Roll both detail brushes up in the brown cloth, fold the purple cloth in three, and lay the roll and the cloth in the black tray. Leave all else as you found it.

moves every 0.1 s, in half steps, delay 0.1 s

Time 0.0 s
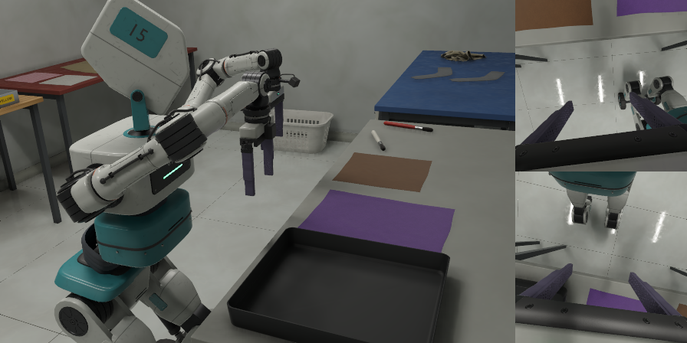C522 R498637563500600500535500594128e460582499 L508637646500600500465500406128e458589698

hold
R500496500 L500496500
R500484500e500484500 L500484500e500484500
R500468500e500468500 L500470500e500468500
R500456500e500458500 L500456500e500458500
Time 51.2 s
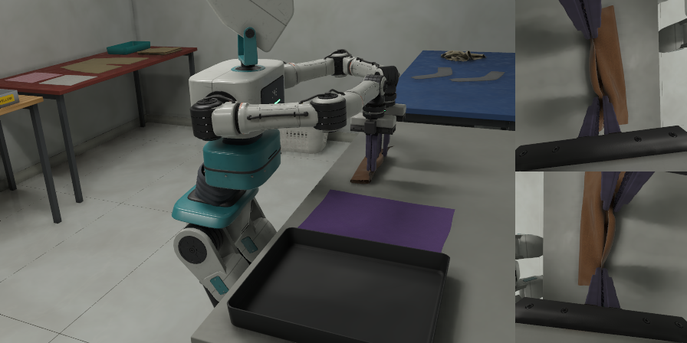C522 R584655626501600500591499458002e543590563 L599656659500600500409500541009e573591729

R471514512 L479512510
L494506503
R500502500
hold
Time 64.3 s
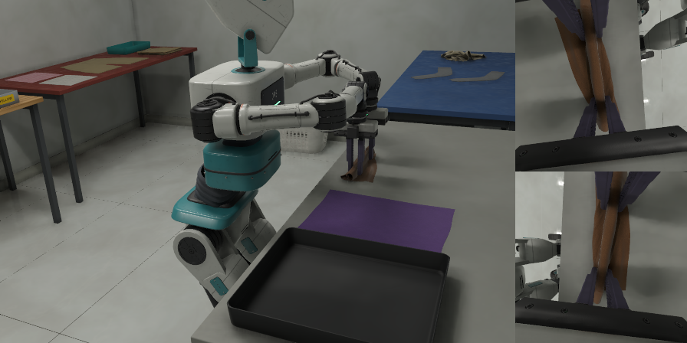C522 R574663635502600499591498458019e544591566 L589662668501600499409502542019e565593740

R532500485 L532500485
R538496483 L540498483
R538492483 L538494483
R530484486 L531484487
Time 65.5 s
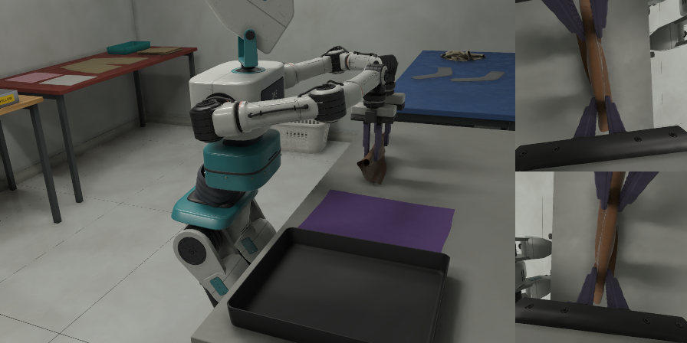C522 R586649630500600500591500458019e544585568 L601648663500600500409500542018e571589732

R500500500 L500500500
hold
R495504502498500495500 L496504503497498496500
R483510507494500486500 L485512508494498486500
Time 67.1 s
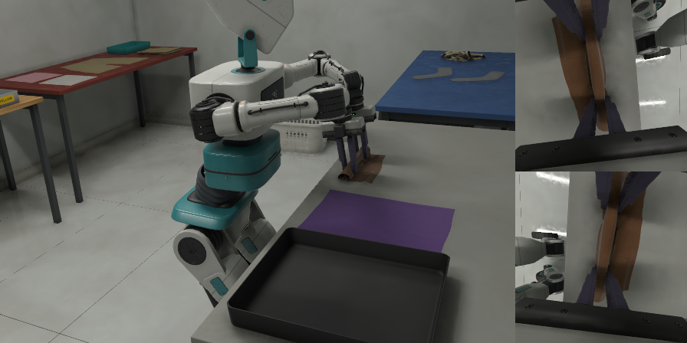C522 R571662636514599493590485459019e544585569 L586662669513599494410515541018e557595747

R505502498517500533500 L505502498517498533500
R505502498517500533500 L505502498517498533500
R505502498516500535500 L506500497517498533500
R506500497516500535500 L506498497516498535500
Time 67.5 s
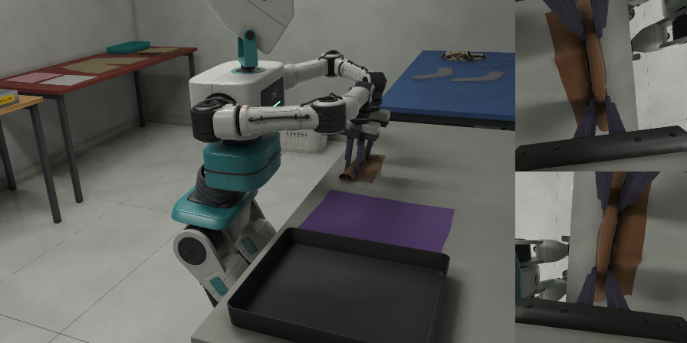C522 R572662636487599506590514459019e544593566 L587662669487599505410486541018e567593737

R504498497516500535500 L504498497516498535500
R504498497517500533500 L504496497517500533500
R503496499513502527511 L503496499515500528512
R501494498506502514500 L500494500
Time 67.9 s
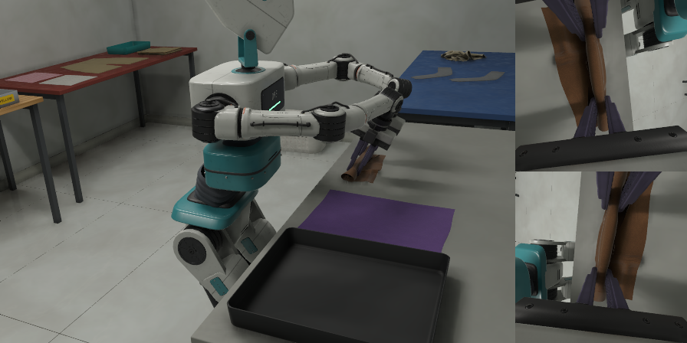C522 R573662636462591518583542462019e544600570 L588661668462591517417458538018e576594724

R500494500500500504521 L500494500503498504521
R503494499 L502494501
R505496498500500500519 L505496498501500498526
R506498497 L508496497
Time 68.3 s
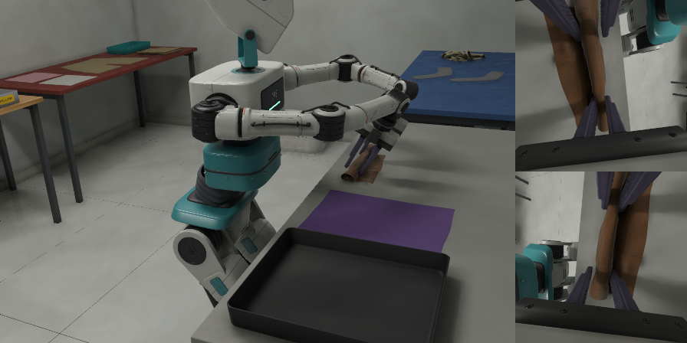C522 R573660636458589519581546463044e544600573 L588660668458589519419454536018e578595720

R509498496 L509496496
R509498496 L509498496
R512492495497500496500 L510492494497500496500
R518476491493502487500 L517476493495500488500e497482505
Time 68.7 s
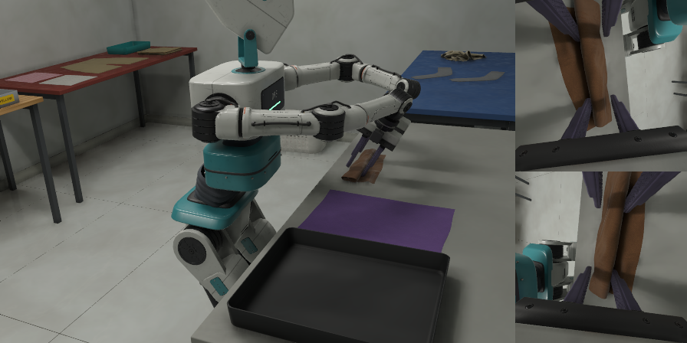C522 R575660635459589519581546463044e544600574 L590659667459589519419455537044e579594719

R518468491492502485500 L518468491492500485500e494478511
R510480494496500491500 L510480494e496488507
L503496499499500497500e500498500
Le501500498
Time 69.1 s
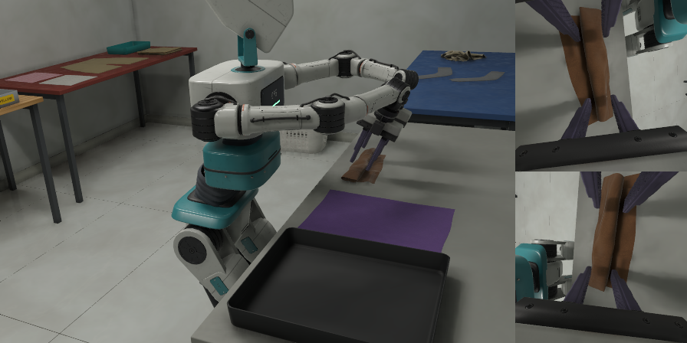C522 R578655633466593515584537461044e544595573 L593655666466593515416463539044e578591721

hold
R498498499498500495512 L498498499498500495512
R493494496492500480500 L493496496491500482500
R489492494486500470514 L489494494486500470514
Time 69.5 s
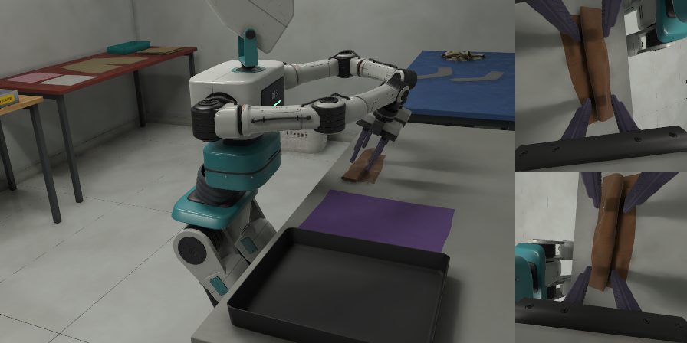C522 R577655633469594514585534460044e544595572 L593655666469594514414466539044e577591721

R489494499485500468500 L489494499485500468500
R493500501485500468500 L493500501485500468500
R496504503485500468500 L497504501485500468500
R497506501487500469500 L497506501484500469500
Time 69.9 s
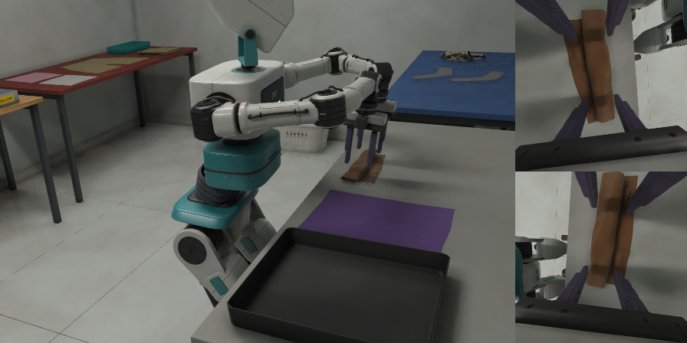C522 R575654633494600503591507458058e544588565 L591654666494600503409493541058e570590733

R497514501486500470500 L497514501486500470500
R497522501487500473500 L497524501487500473500
R499530502490500479500 L500530500489500478500
R500528500491500482490 L500528500490500484490
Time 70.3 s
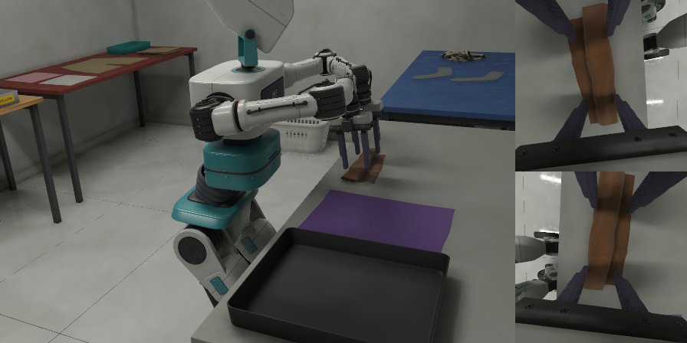C522 R575658633516598493589482459058e543583566 L590658666516598493410518541058e562593743

R500516500491500482500 L500516500493500483500
R499504502491500482482 L499504502491500482481
R500500500492500485500 L500500500492500485500
R500502500495500488490 L500502500495500488490
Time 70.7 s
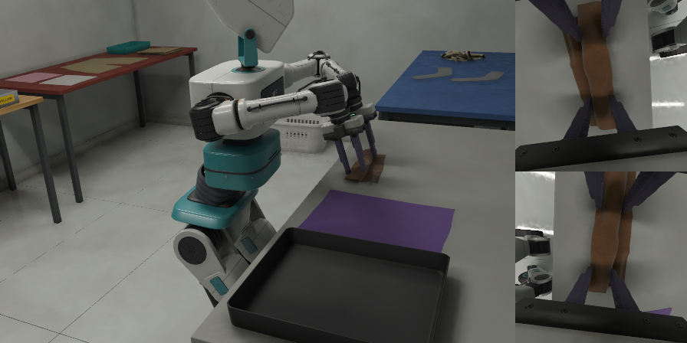C522 R575661633529595487586468460040e543582569 L590661666529595487414532539039e556595748

R500504500498500495490 L498504499498500495490
R500502500501500503490 L497504501501500503492
R500504500503500511490 L500506500503500511500
R500510500508500520492 L503506499509500518490
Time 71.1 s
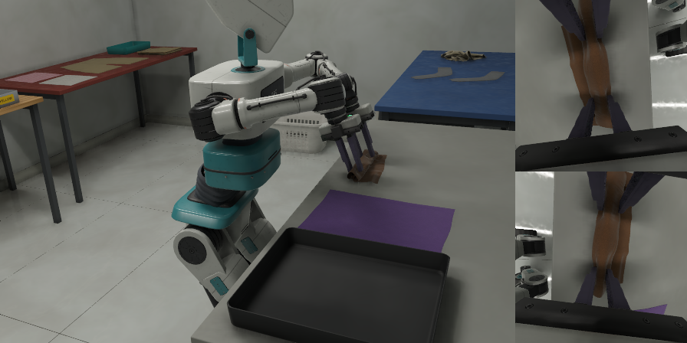C522 R575660633532594485585465461022e543581570 L590661666532594486415535539030e554595749

R498512499513500527500e502514488 L502508501513500527500e539488468
R498514499517500533490e503540472 L499516502516500535490
R497516501517498538500e504552475 L499518502517500538490
R500516500515498532500e504540488 L502520501513498531491
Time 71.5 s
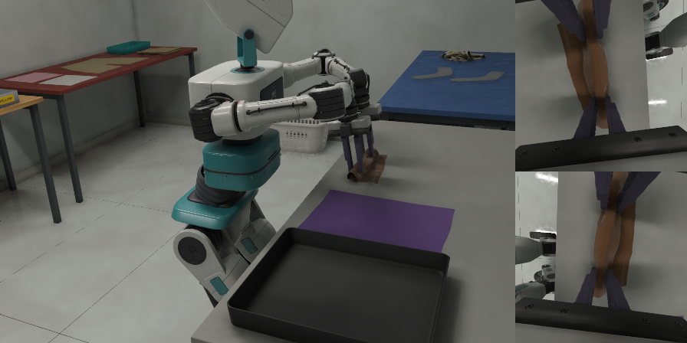C522 R575660633513599495590485458020e543585566 L590660666513599494410514541018e561593743

R497516501508498520491e501522494 L499520502508498520500
Re500508500 L495522504504500509500
hold
hold
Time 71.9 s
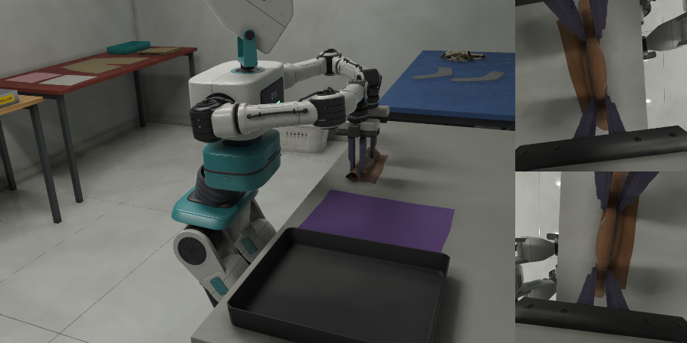C522 R575661633503600499591497458017e544589565 L590660665503600498409504542018e566592738

R496512503501500503500
hold
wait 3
R496512503
hold
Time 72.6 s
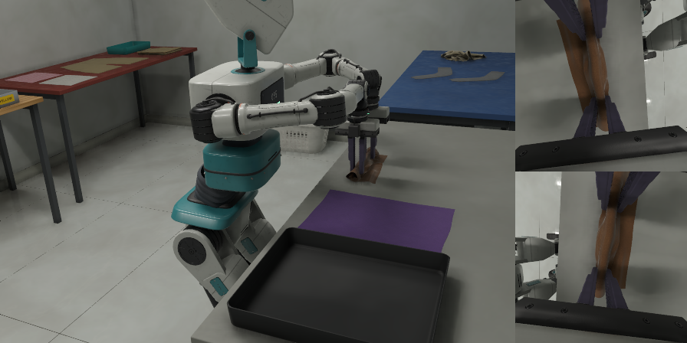C522 R575661633503600499591497458017e544589565 L591661665503600498409504542018e566593738

hold
hold
hold
hold
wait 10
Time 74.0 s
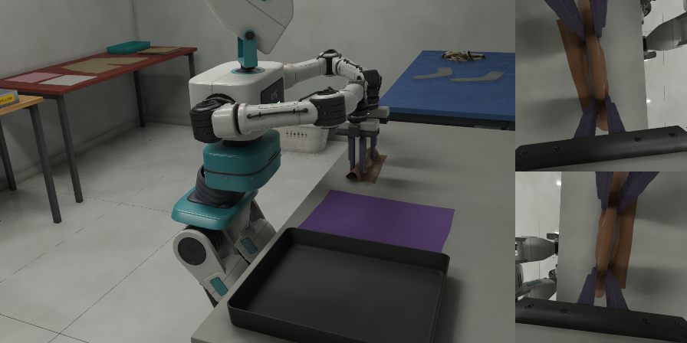C522 R575661633503600499591497458017e544589565 L591661665503600498409504542018e566593738

hold
hold
hold
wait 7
R496508503506500514500 L496508503508498515500
